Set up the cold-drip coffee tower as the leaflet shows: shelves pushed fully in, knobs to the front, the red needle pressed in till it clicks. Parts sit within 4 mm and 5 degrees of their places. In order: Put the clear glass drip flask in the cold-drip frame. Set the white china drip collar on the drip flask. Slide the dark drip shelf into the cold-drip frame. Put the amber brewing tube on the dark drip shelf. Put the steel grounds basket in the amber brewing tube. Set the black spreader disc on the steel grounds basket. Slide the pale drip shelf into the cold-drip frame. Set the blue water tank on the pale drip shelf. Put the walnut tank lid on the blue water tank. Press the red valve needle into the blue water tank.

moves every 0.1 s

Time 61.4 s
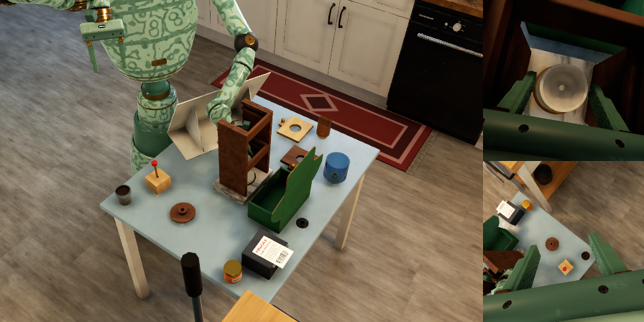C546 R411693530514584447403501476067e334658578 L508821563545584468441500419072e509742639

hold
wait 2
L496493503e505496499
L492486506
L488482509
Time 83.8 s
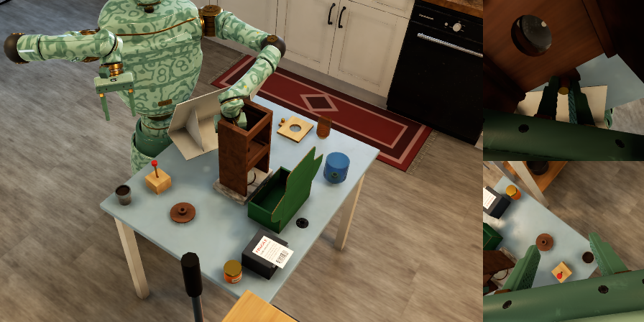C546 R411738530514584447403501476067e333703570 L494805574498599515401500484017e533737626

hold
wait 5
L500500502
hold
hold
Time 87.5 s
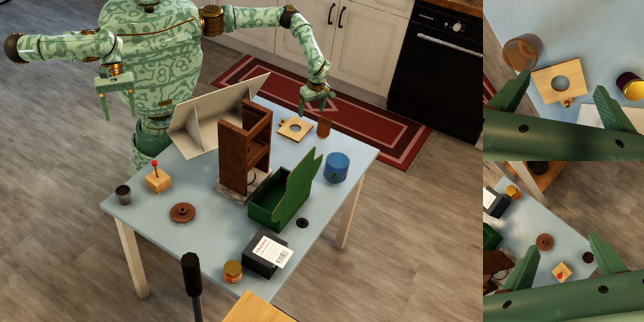C546 R411738530514584447403501476067e333703570 L578812624498600501409498458086e553741689

L546513515499496498500
L535510512499497499500
L524507509499498499500e501499493
L512503505
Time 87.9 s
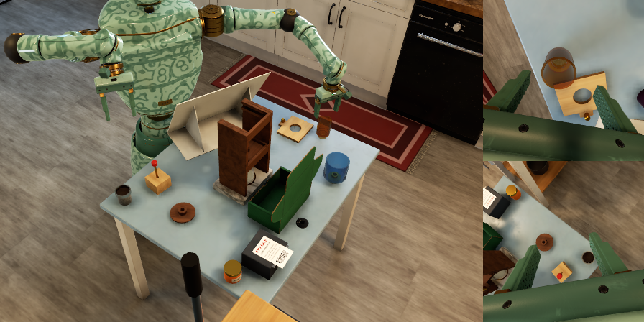C546 R411738530514584447403501476067e333703570 L593817629498600500411498455086e553742685

hold
hold
hold
L500506501
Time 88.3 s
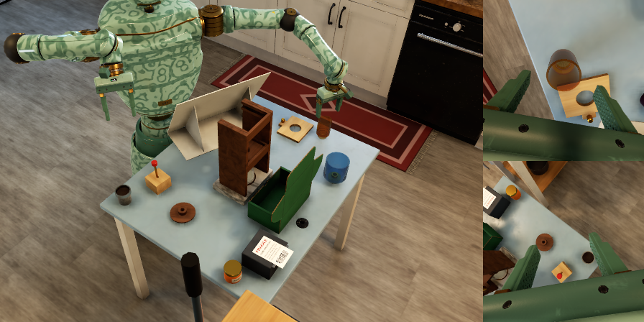C546 R411738530514584447403501476067e333703570 L594817629499600499411499454086e553742685

L499512501501500499500
L498518501
L498520501
L499520502
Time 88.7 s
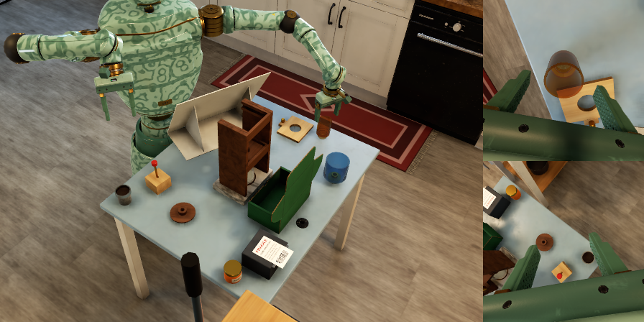C546 R411738530514584447403501476067e333703570 L593824630500600500411500454086e553744684

L499517501
L499515500
L500512500
L500507500
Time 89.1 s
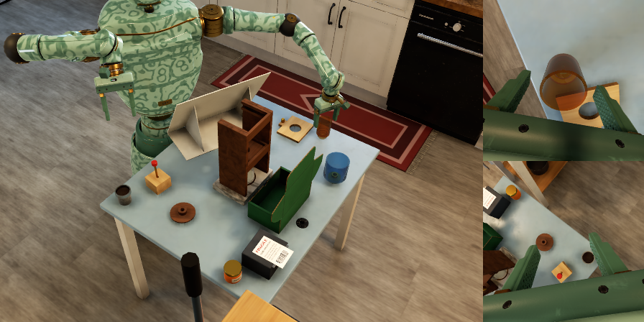C546 R411738530514584447403501476067e333703570 L593831630500600500411500455086e553746682

hold
hold
L500499501500500500460
L500499501500499500460
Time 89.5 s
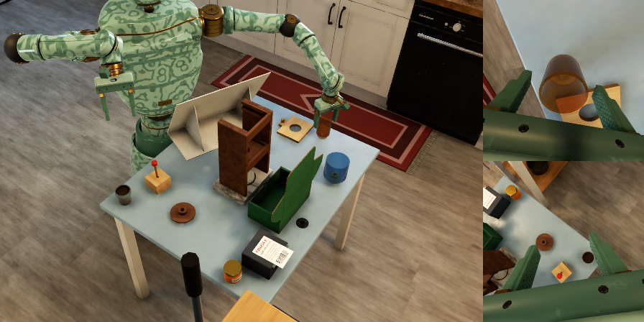C546 R411738530514584447403501476067e333703570 L593831630500600500411500454069e553746681

L500499500500499500460
L500499500500500500490
L500499500500500500490
L500499501500500500490
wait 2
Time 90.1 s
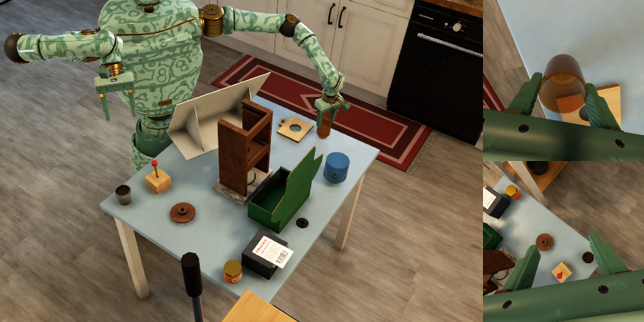C546 R411738530514584447403501476067e333703570 L593831630500600500411500454057e553746681

L499500500
hold
hold
hold
L500491500
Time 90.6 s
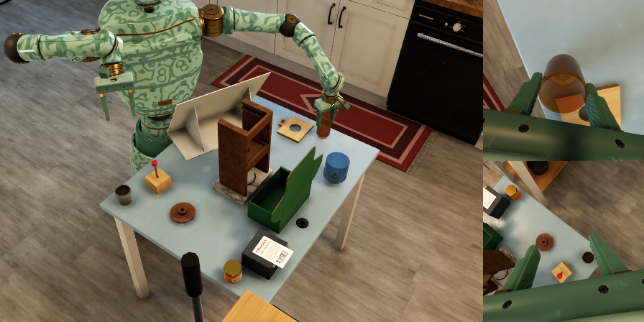C546 R411738530514584447403501476067e333703570 L593831630500600500411500454057e553746681

L500482500
L498472501
L494466502
L487462503500499500500
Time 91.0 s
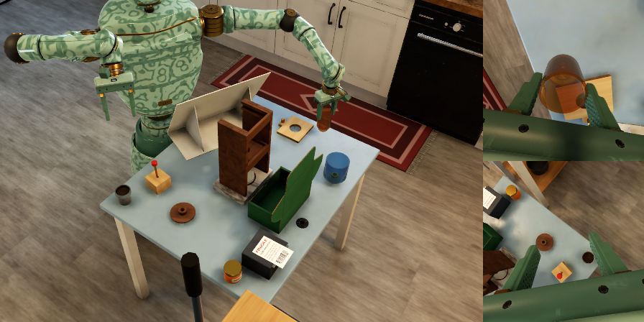C546 R411738530514584447403501476067e333703570 L592819630500600500411500454057e553743686

L480461503500498500500
L473459504500497500500
L468457505501497501500
L465456506501497501500
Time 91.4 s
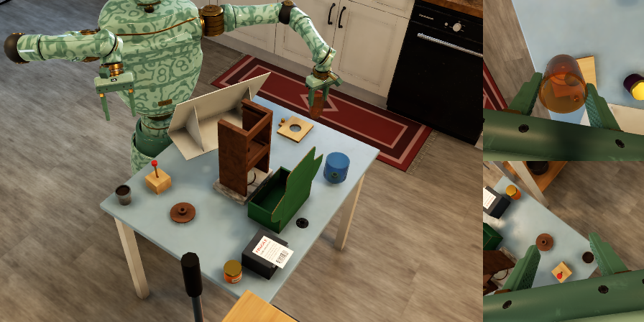C546 R411738530514584447403501476067e333703570 L580802632501600500413501450057e551740696

L465457505501497501500
L464458504500497501500
L462459503500496501500
L459463500501496501500
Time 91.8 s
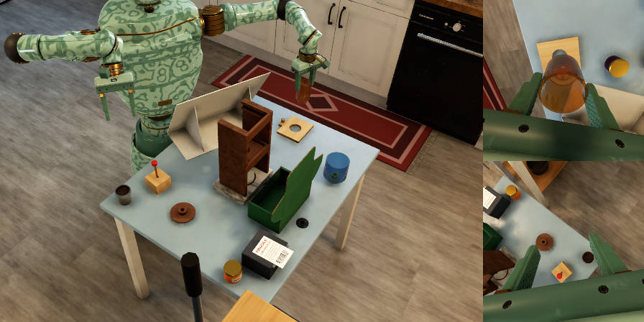C546 R411738530513584447403500476067e333703570 L565784633501600499416501446057e549739703

L455468495501495501500
L452475489501495501500
L450481485500494501500
L449488481500494502500
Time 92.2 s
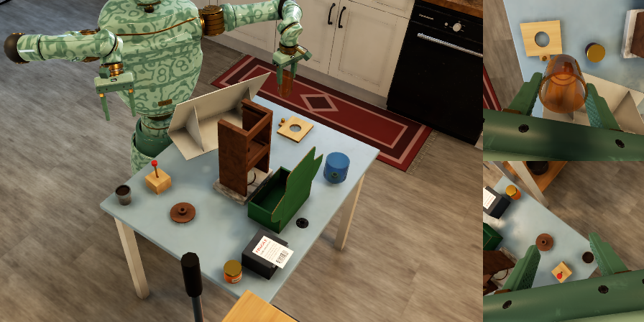C546 R411738530513584447403500476067e333702570 L545775628501600500421501439057e551737699

Re501500500 L449494478500494502500e506489471
L449498476500494501500
L449499475500494501500
L449500474500494501500
